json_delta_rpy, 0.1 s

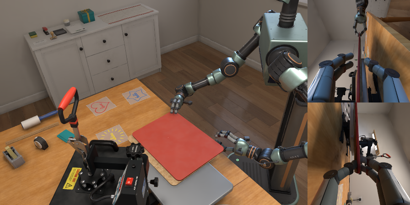R 549 133 108, 4 99 9, -7 -9 99, 0, tips 0 -10 145, 12 7 145, -12 6 146. L 303 294 106, 93 -37 3, 5 6 -100, 24, tips 0 21 146, 12 -20 147, -12 -20 147. Camera 322 1244 1062, 23 -76 -61, -97 -23 -8

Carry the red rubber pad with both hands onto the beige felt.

{"right": {"thumb": {"thumb_x": 0.0, "thumb_y": 1.2, "thumb_z": 0.2}}, "left": {"position": {"x": 13.8, "y": -13.9, "z": -0.1}, "rotation": {"roll": -0.5, "pitch": 0.6, "yaw": 1.8}}}
